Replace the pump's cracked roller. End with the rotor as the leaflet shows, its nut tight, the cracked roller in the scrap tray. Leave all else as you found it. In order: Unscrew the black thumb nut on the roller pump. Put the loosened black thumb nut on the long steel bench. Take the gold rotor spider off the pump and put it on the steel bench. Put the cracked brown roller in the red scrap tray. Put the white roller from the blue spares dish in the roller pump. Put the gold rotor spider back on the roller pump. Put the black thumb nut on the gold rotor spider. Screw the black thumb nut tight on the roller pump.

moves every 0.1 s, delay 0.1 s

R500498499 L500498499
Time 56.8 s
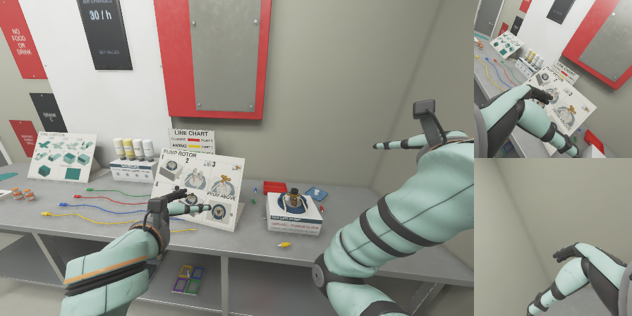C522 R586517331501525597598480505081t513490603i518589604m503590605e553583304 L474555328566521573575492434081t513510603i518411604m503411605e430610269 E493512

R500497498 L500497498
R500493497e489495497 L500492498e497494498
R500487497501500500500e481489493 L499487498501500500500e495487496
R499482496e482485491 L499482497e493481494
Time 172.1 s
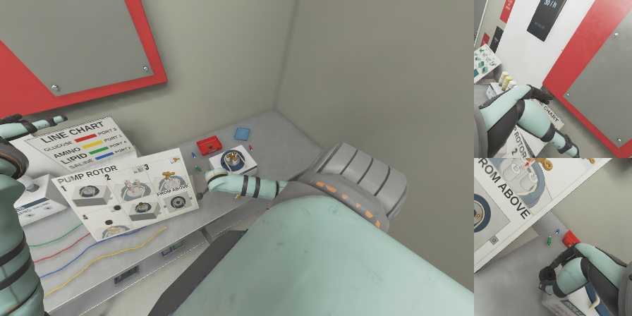C552 R471653341500600500455500589013t513522604i514557605m506537555e556615310 L399548314507521597600492494081t513510603i518411604m503411605e407597228 E455552

R518460524m500501499
R522465528500499499500
R524470532500498499500
R526477535500498500500e522478521
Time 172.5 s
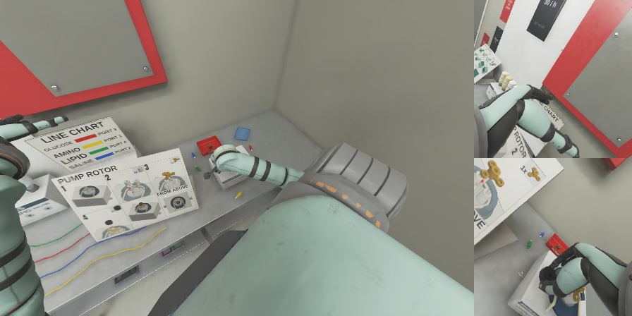C552 R479637353500600500453500588013t513522604i514557605m506537553e562609317 L400548314507522597600492494081t513510603i518411604m503411605e407597228 E455552

R526483534500498500500
R524488531
R519492524501499500500
R513495517
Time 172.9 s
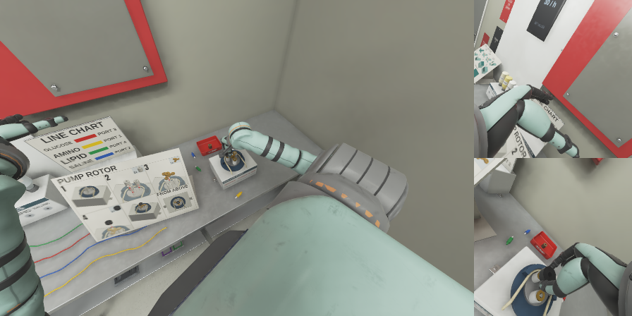C552 R490631368500600499451501587013t513522604i514557605m506538553e570600323 L400548314507522597600492494081t513510603i518411604m503411605e407597228 E455552

R508497510501495500500
R503498503500488500500
R501499499500477500500
R500500498500466500500
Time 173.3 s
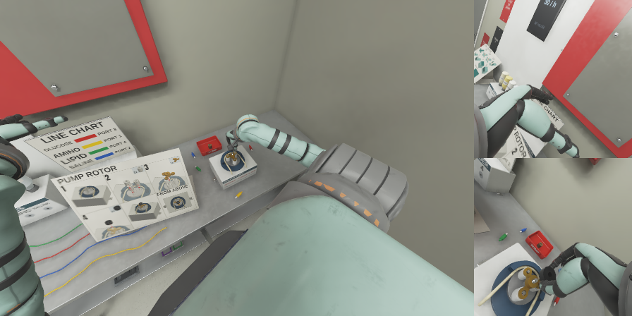C552 R492630372500600500439500579013t513522604i514557605m506538553e575595326 L400548314507522597600492494081t513510603i518411604m503411605e407597228 E455552

R500501498500457500500e512475514
R500501499500450500500
R500500500500446500500e492484518
R500500499500446501500
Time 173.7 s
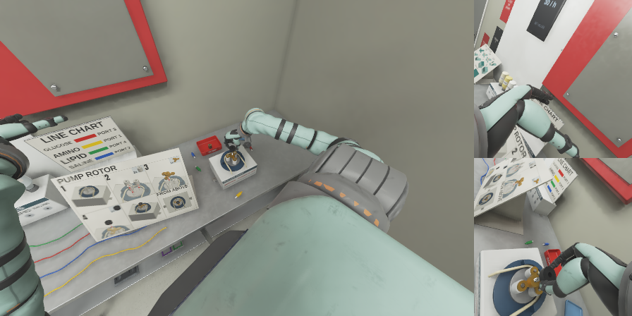C552 R492631372502600501403501523013t513522604i514557605m506538553e576585333 L399547314507522597600492494081t513510603i518411604m503411605e407597228 E455552

R499500498499446501500
R499501498499445500500e464499523
R499500498499445500500
R499500498500445500500
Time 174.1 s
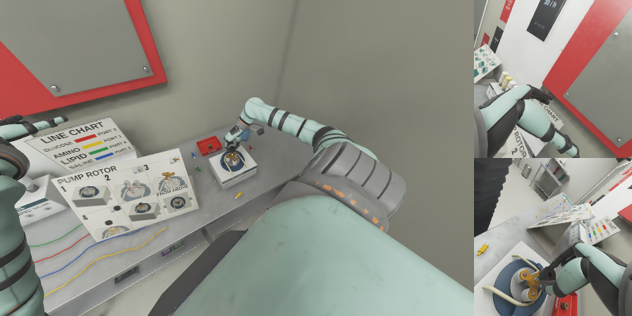C552 R493633372500600501417500444013t513522604i514557605m506538553e563584341 L399548314507522597600492494081t513510603i518411604m503411605e407597228 E455552

R499500498500445499500
R500501497500445499500
R500500498500445499500
R499500498501445499500
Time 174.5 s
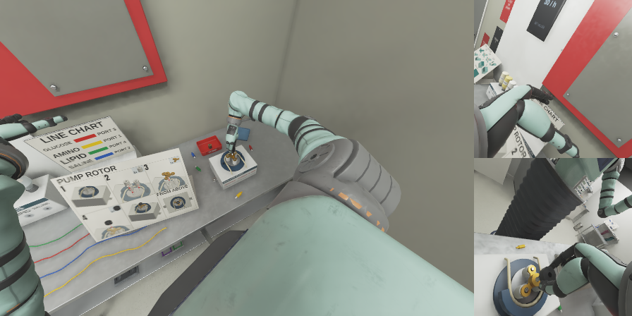C552 R493634372498600500486500401013t513522604i514557605m506538553e545580348 L400547314507522597600492494081t513510603i518411604m503411605e407597228 E455552

R499500498501445499500e468484510
R500500498501445499500e475478511
R501500499501451499500e484480508
R501500499501461499500e489485506
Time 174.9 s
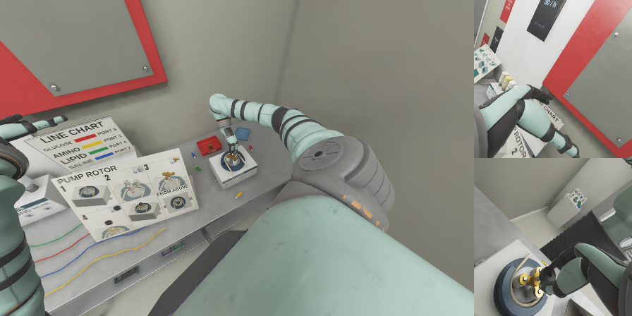C552 R493635372499600500563501423013t513522604i514557605m506538553e535573352 L400548314507522597600492494081t513510603i518411604m503411605e407597228 E455552

R500499498500474499500
R500498498500488499500
hold
R500499499
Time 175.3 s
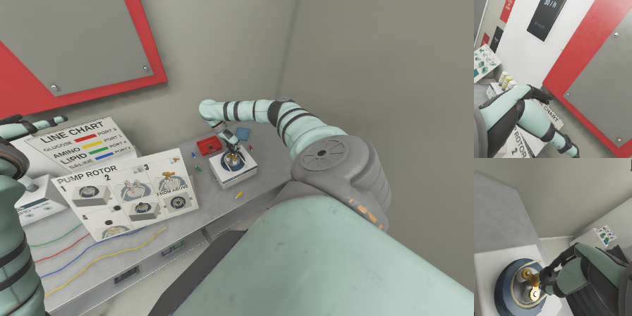C552 R493635372500600500585500447013t513522604i514557605m506538553e533570353 L400548314507522597600492494081t513510603i518411604m503411605e407597228 E455552

hold
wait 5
R500498498
hold
R500498498
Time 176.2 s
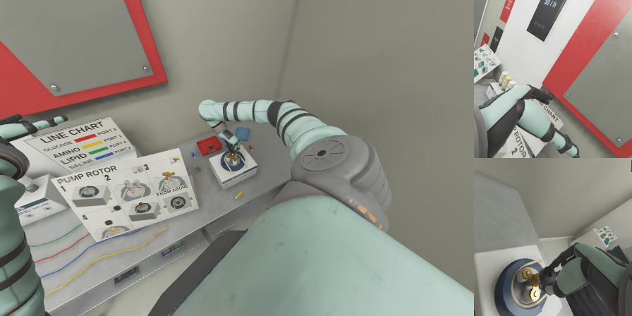C552 R493635372500600500585500447013t513522604i514557605m506538553e533571353 L400548314507522597600492494081t513510603i518411604m503411605e407597228 E455552

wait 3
R500500498
R500501498
R500501498
R500502498
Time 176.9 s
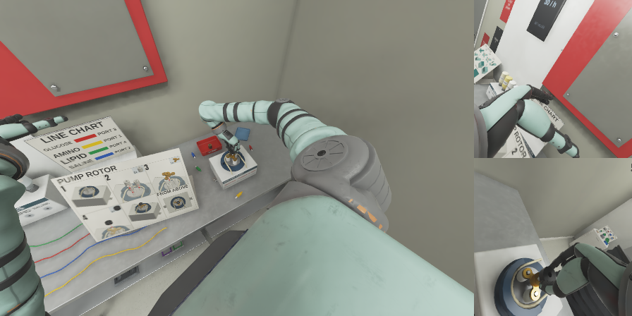C552 R493636372500600500585500447013t513522604i514557605m506538553e533571352 L400548314507522597600492494081t513510603i518411604m503411605e407597228 E455552

R500502499t503513496m500500499
R500502499
R500502498
R501501498t501512497i501487496
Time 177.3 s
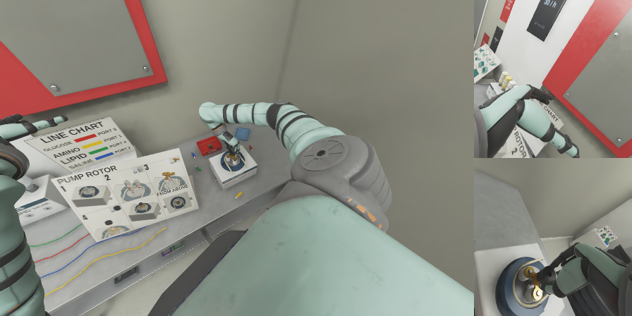C552 R493638372500600500585500447013t514522604i514557605m506538552e533573352 L400548314507522597600492494081t513510603i518411604m503411605e407597228 E455552

hold
hold
R500499499500506501500t501515496i502485496
R499499498501514501500t501519494i503482494
R499499498501526500500
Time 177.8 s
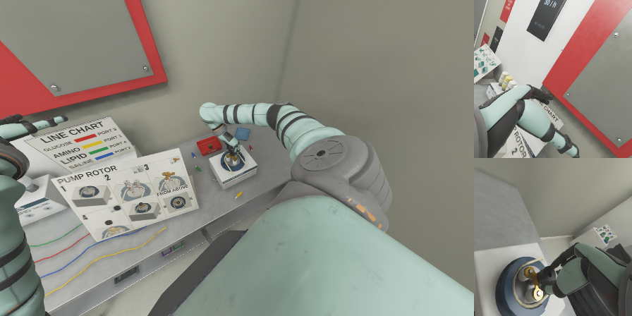C552 R493638372499600500581500441013t514522604i513556605m506538552e533573352 L400548314507522597600492494081t513510603i518411604m503411605e407597228 E455552

R499499499500537500500t501520494i502481493
R500499499500545500500
R500499498500551500500
R500499498500553501500
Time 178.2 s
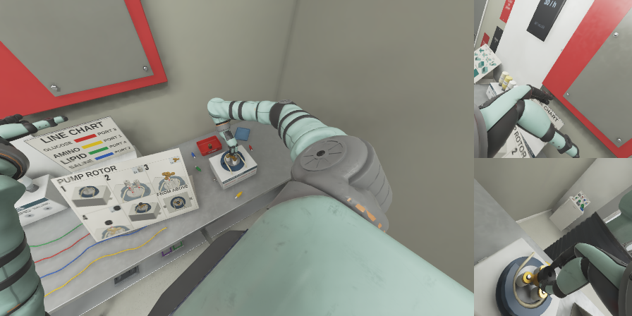C552 R493638372500600501534500406013t514522604i512556605m506538552e538572352 L400548314507522597600492494081t513510603i518411604m503411605e407597228 E455552

R500499498500554501500
R500499498500554501500e541496494
R500499499500554500500
R499499499500554500500
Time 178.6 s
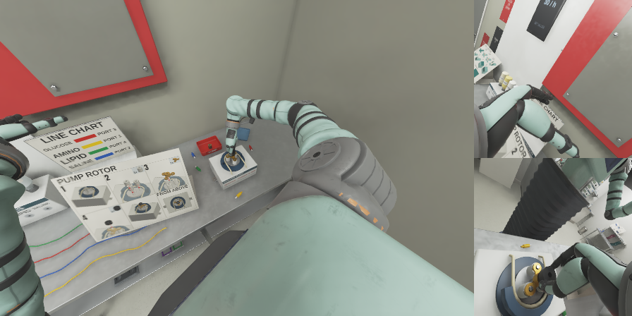C552 R492638371501600500453501412013t513522604i512556605m506538552e556570350 L400548314507522597600492494081t513510603i518411604m503411605e407597228 E455552

R500499499501554501500
R500499499501554501500
R500499499501552501500e527476493
R501499499501545501500
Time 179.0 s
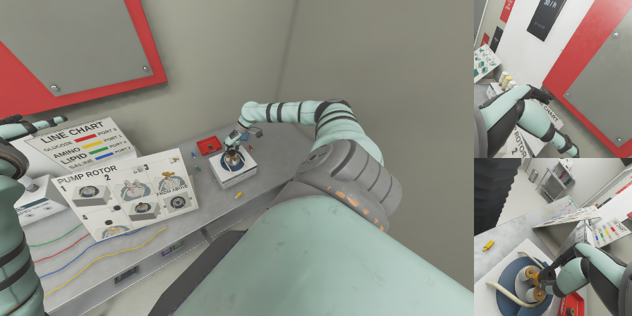C552 R492638372502600500403502475013t514522604i512556605m506538552e571563346 L399548314507521597600492494081t513510603i518411604m503411605e407597228 E455552

R501499498500537501500
R500499497500534501500e507493497
R499500496500535500500e511516490
R500499497500538500500e512533485
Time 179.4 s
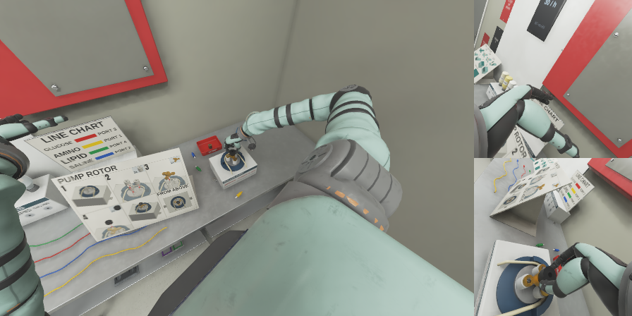C552 R492638372501600499406502533013t512522604i512556605m506538552e576560344 L400548314507522597600492494081t513510603i518411604m503411605e407597228 E455552

R500499498501543500500
R500499498502549500500
R500499498502553500500
R500499499502554499500
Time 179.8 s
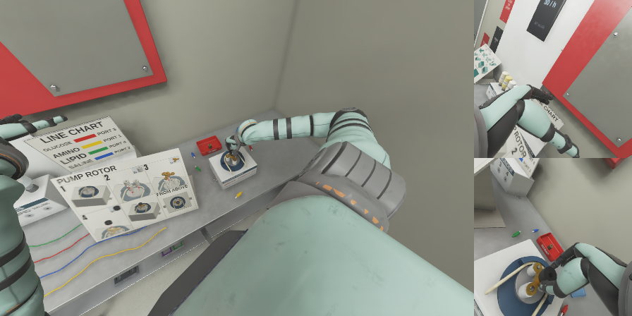C552 R492638372500600498448501586012t512522604i512556605m506538552e574577339 L399547314507521597600492494081t513510603i518411604m503411605e407597228 E455552

R500499498501552499500
R500499498501543499500
R500499498501531498500
R500498498501516498500
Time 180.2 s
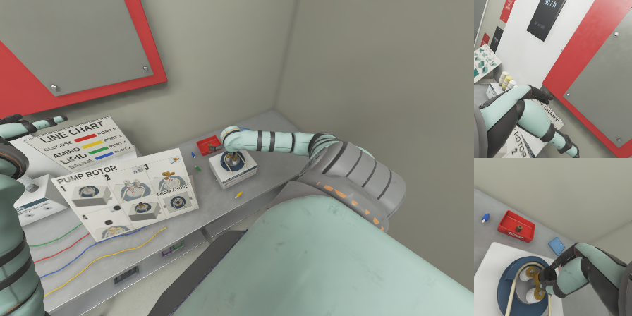C552 R492638372499600499516501599012t512522604i512556605m506538552e562593335 L400548314507522597600492494081t513510603i518411604m503411605e407597228 E455552

hold
hold
R500499498500494499500t501518495i503482495
R500499498500486500500t500508498i501492498
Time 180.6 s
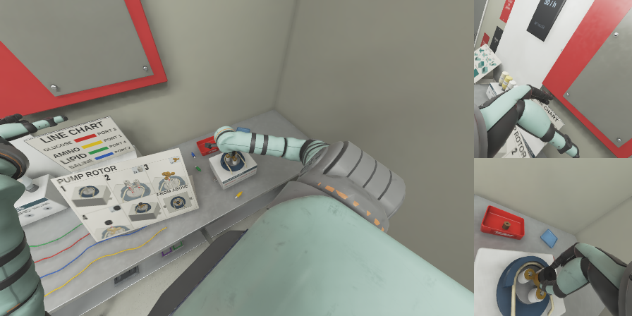C552 R492638372500600499524501597012t512522604i512556605m506538552e561594335 L400547314507522597600492494081t513510603i518411604m503411605e407597228 E455552

R500499498500475500500t500499500i500501500e521476508
R500499498500465500500
R500499498500457500500t500498500i500501500
R501499499499451500500t499498500i500501500
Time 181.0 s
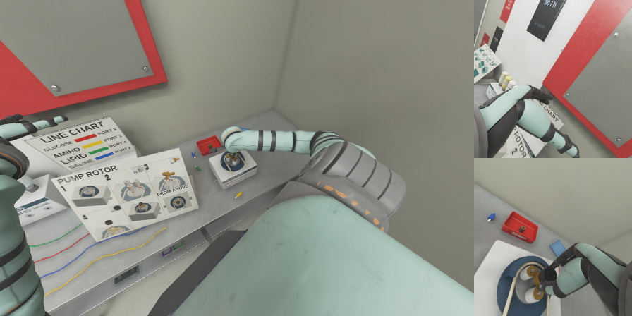C552 R492639372501600500481501598015t513521604i512559605m506538552e572582338 L400548314507522597600492494081t513510603i518411604m503411605e407597228 E455552

R500498498499448500500t499496500i500503500
R500498498499449501500t499496500
R500497499499455502500m500500501
R500497499500461502500t500498500m500499505e493465514
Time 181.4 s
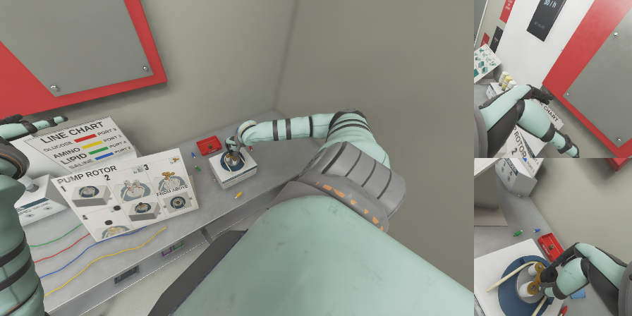C552 R492639371502600499419502558020t512517604i512562605m506538552e576565342 L399548314507522597600492494081t513510603i518411604m503411605e407597228 E455552

R501497500500463501500
R501497501500465500500t501500500i501500500m500500505
R500497500500465500500m499500505e493510502
R499497499499462501500m499500505
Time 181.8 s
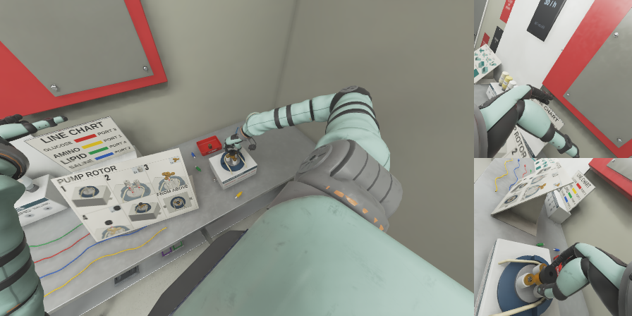C552 R493639372502600501400502507021t512516604i512562605m506537558e573560346 L399548314507522597600492494081t513510603i518411604m503411605e407597228 E455552

R500497498499456501500
R499498498500451500500m500500502
R499498498500449500500
R499498498500448500500
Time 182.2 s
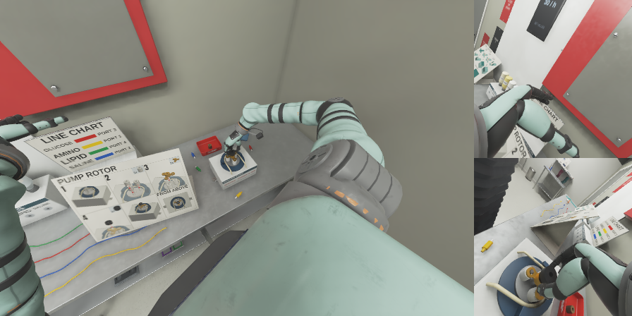C552 R492639372500600501419500442021t513516604i513562605m505536562e562569348 L399548314507522597600492494081t513510603i518411604m503411605e407597228 E455552

R499498499500448499500
R499498499500449499500
R500498498501449499500
R501498498502449498500
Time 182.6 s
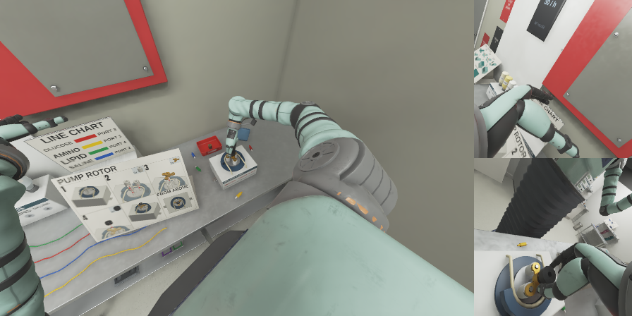C552 R492639371498600499484499401021t513516604i513562605m505536562e545573351 L400548314507522597600492494081t513510603i518411604m503411605e407597228 E455552

R501498499502449498500
R500498499501448498500
R500498499501448499500
R500498499502449499500
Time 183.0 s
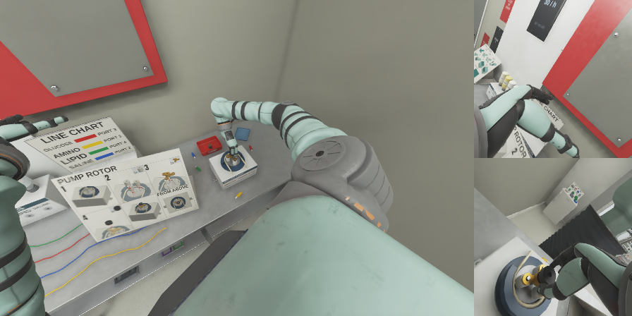C552 R492639371498600499558500419021t513516604i513562605m505536562e534573352 L400548314507522597600492494081t513510603i518411604m503411605e407597228 E455552

R500498499502449499500e494496502
R501498500501452499500
R501498499501461499500e503497501
R500498499501472500500
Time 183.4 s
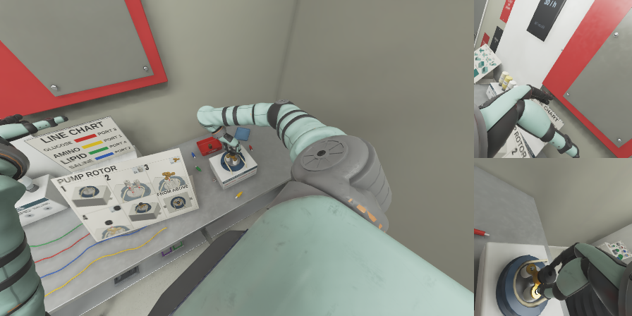C552 R493638372499600499598501479021t513516604i513562605m505536562e534572352 L400548314507522597600492494081t513510603i518411604m503411605e407597228 E455552

R500498499501486500500
hold
hold
R500499499500503500500t500504500i500496500
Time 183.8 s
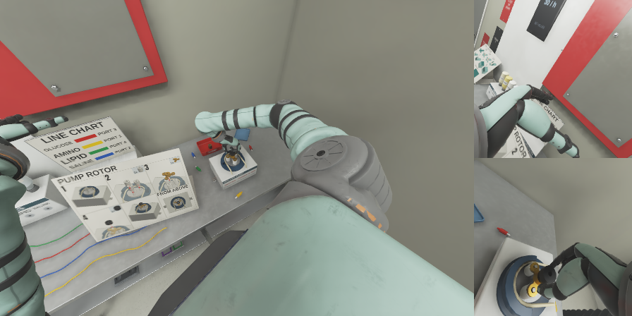C552 R492638372499600500600501498021t513516604i513562605m505536562e535572352 L400548314507522597600492494081t513510603i518411604m503411605e407597228 E455552

R500498498500506500500t500505500
R500498498500513500500t500505500i500496500
R500498499500522500500t500504500i500496500
R500498499500534500500t500501500i500498500
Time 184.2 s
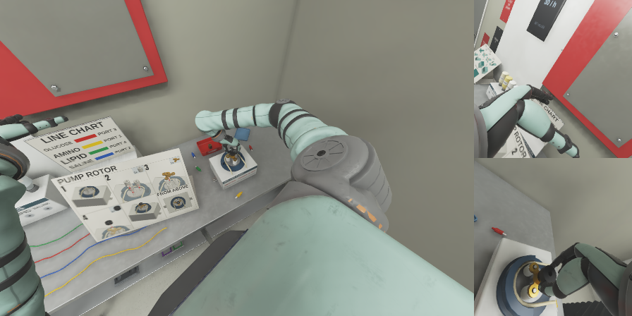C552 R492639372499600500599501483015t513520604i513559605m505536562e533571353 L400548314507522597600492494081t513510603i518411604m503411605e407597228 E455552

R500498498500544500500t501509498i501491498m500500498
R500498498500549500500t502516495i502484495m500500497
R500498498500552500500t502519494i502481494
R500498498500553500500t502520494i502481494m500500497
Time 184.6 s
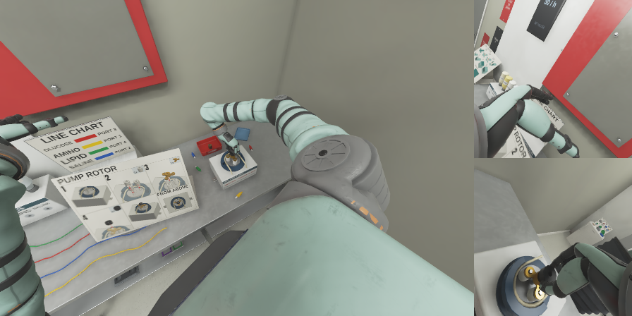C552 R492639371500600500565500424013t513522604i514558605m505536560e534569353 L400548314507522597600492494081t513510603i518411604m503411605e407597228 E455552

R501498498500553501500t502519494i502481494m500500497
R500498498500553501500
R500498498500553500500m500500497
R500498498500553500500
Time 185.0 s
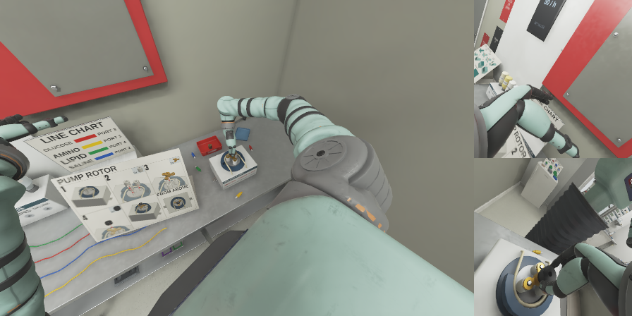C552 R492639371500600500489500401013t513522604i513557605m505537557e546568352 L400548314507522597600492494081t513510603i518411604m503411605e407597228 E455552

R500498498500553501500
R500498498501552501500m500500498e542487491
R500498498501552501500
R500498498501553501500
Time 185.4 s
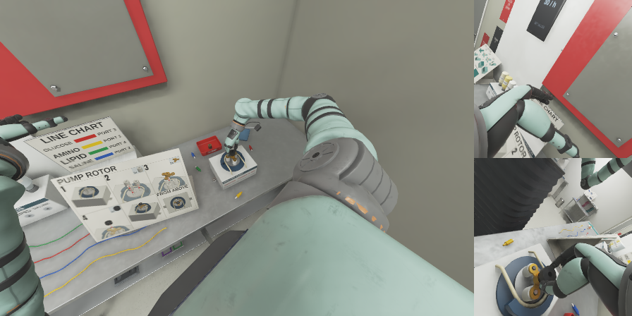C552 R492639372501600500420501440013t513522604i513557605m505537554e564563349 L400547314507522597600492494081t513510603i518411604m503411605e407597228 E455552

R500498498501551500500m500501499
R500498498501541501500e510473499
R500498498501531501500
R500498497500526501500
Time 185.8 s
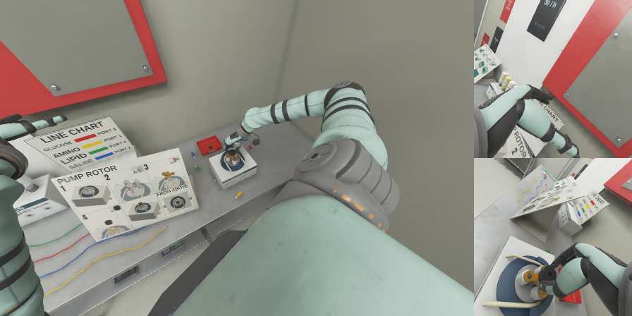C552 R492639372502600500400502506013t513522604i513557605m505537553e569552349 L399547314507521597600492494081t513510603i518411604m503411605e407597228 E455552

R500498496499526501500
R499499496499530500500e514522490
R499499497500536500500e517535486
R500498498501542500500
